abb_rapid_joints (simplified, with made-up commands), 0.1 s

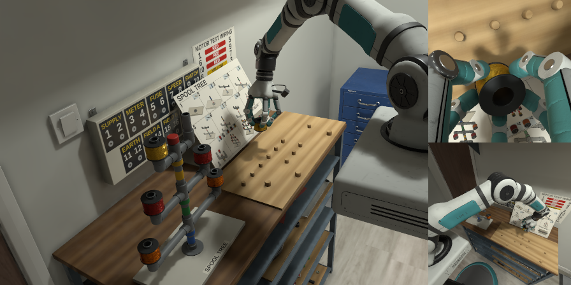R joints 37 63 66 16 63 -67, 590 -329 125, -1 31 -95, 94 34 10, 42, tips 0 -30 146, 29 -10 146, 17 24 146, -17 22 146, -29 -9 146. Torso joints 861. Base. Camera 12 757 767, 51 -70 -50, -84 -54 -10
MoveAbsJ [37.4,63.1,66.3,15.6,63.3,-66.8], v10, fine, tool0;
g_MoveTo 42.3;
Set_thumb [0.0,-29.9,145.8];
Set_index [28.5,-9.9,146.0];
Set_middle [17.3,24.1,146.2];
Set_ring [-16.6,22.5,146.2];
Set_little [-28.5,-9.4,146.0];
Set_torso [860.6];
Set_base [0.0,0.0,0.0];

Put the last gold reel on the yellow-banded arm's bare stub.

MoveAbsJ [34.8,55.4,75.7,16.5,61.4,-65.2], v400, fine, tool0;
g_MoveTo 27.8;
Set_thumb [0.0,-20.6,141.8];
Set_index [14.8,-4.0,140.1];
Set_middle [7.9,11.1,139.5];
Set_ring [-7.4,10.0,139.1];
Set_little [-13.9,-4.7,139.7];
